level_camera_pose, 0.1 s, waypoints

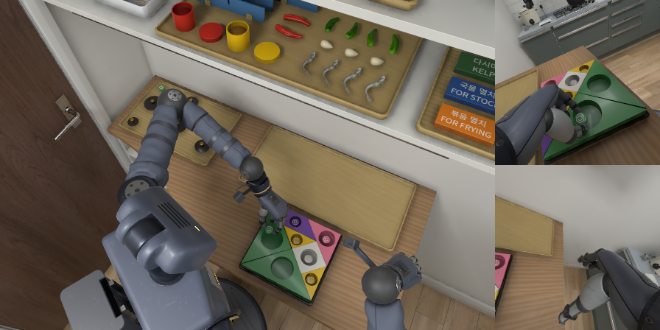R 317 966 249, 0 100 0, 84 0 55, 96, tips 15 -12 123, 21 106 124, 4 106 125, -13 107 122, -28 104 102. L 34 1154 449, -14 94 -29, -86 3 50, 12, tips 16 -27 124, 15 -64 125, 6 -44 69, -10 -41 61, -21 -40 56. Base. Camera 2043, -3 86 51, 100 3 0
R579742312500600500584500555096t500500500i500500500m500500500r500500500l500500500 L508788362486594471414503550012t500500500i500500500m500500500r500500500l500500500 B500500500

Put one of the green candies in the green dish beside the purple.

R579741312 L510790357483594472419503559000t500496499i501505499m500500501r500501500
